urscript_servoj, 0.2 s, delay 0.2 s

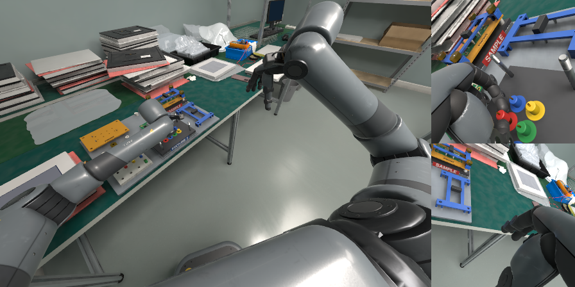R joints 25 71 3 133 67 -97 45, 503 -292 264, 0 0 -100, 100 0 0, 96, tips 17 -13 122, 29 106 123, 6 107 125, -18 107 121. L joints 54 33 -57 89 29 -72 61, 677 42 41, 3 0 -100, -100 6 -3, 2, tips 17 -32 107, 25 -55 109, 6 -45 64, -13 -42 57. Torso joints 524. Base. Camera 124 -23 526, 63 -19 -75, -29 -96 0
servoj([0.4282, 1.2372, 0.0591, 2.3201, 1.1669, -1.6927, 0.7938]) # right
rq_move(0) # right
set_thumb([0.017, -0.013, 0.122]) # right
set_index([0.029, 0.106, 0.123]) # right
set_middle([0.006, 0.107, 0.125]) # right
set_ring([-0.018, 0.107, 0.121]) # right
servoj([0.9454, 0.5675, -0.9961, 1.5546, 0.5091, -1.2596, 1.0559]) # left
rq_move(251) # left
set_thumb([0.017, -0.032, 0.107]) # left
set_index([0.025, -0.055, 0.109]) # left
set_middle([0.006, -0.045, 0.064]) # left
set_ring([-0.013, -0.042, 0.057]) # left
set_torso([0.524])
set_base([0.000, 0.000, 0.0000])

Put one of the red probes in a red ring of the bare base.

servoj([0.4342, 1.2375, 0.0527, 2.3166, 1.1662, -1.6918, 0.7943]) # right
servoj([0.9375, 0.5618, -1.0030, 1.5433, 0.5010, -1.2466, 1.0586]) # left
rq_move(255) # left
set_thumb([0.017, -0.034, 0.107]) # left
set_index([0.025, -0.053, 0.108]) # left
set_ring([-0.013, -0.041, 0.058]) # left
set_base([0.000, 0.000, 0.0001])
